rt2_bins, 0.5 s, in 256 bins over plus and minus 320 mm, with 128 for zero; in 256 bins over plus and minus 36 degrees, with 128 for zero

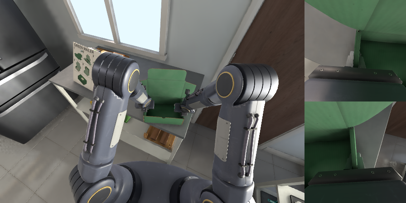R 519 -112 29, 41 2 -91, 6 -100 0, 9. L 514 118 28, 40 2 -92, 6 -100 0, 9. Base. Head 8 52. Camera 47 11 705, 61 9 -79, 14 -99 0

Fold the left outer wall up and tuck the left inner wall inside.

0 133 125 126 128 129 133 237 132 125 126 128 128 131 236 128 128 128 128 128
